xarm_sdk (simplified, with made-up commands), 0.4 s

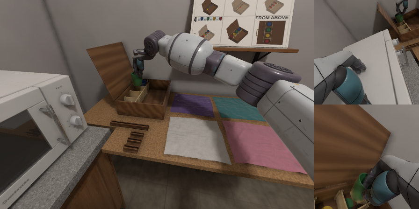R 1014 -61 1082, 20 8 -98, 91 34 22, 1, tips 22 51 152, 30 70 154, 6 75 154. L 495 428 1213, 0 0 -100, -100 0 0, 119, tips 21 14 152, 30 -130 154, 6 -130 154. Base. Head -12 31. Camera 248 -18 1328, 84 -17 -52, -20 -98 0
right.set_servo_cartesian([1014.4, -61.3, 1081.5, 167.3, -0.2, 110.7])
right.set_gripper_position(5)
right.move_thumb(21.9, 51.2, 152.2)
right.move_index(30.5, 70.1, 153.9)
right.move_middle(6.1, 74.6, 153.7)
left.set_servo_cartesian([495.4, 428.0, 1212.7, 180.0, 0.1, -90.0])
left.set_gripper_position(850)
left.move_thumb(21.4, 13.5, 151.9)
left.move_index(29.9, -129.6, 153.6)
left.move_middle(5.8, -130.1, 154.5)
base.move(0.0, 0.0, 0.0)
head.move(-11.6, 31.5)

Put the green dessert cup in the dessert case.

right.set_servo_cartesian([1023.6, -59.2, 1081.9, 166.8, -0.1, 110.5])
right.set_gripper_position(0)
right.move_thumb(22.7, 68.3, 145.8)
right.move_index(29.8, 57.1, 148.8)
right.move_middle(6.0, 67.5, 150.6)
left.set_servo_cartesian([494.8, 427.8, 1213.0, 180.0, 0.0, -90.0])
base.move(0.1, -0.1, 0.0)
head.move(-11.5, 31.5)
